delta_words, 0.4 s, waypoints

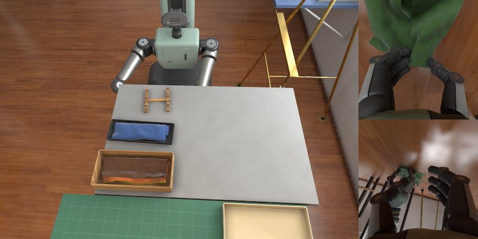R -105 1778 932, 61 75 -27, 5 31 95, 40, tips 0 -30 145, 23 28 146, 0 28 147, -23 28 147. L 28 1847 830, 1 100 -7, -6 -6 -100, 33, tips 0 27 145, 23 -24 146, 0 -24 147, -23 -25 146. Base. Camera 1870, -3 84 54, 100 4 0

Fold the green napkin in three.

R right 0 tipleft 1 open 1t500499500i500500500m500500500r500500500 L right 0 tipaway 0 close 15t500492500i500508500m500508500r500508500 B500501500
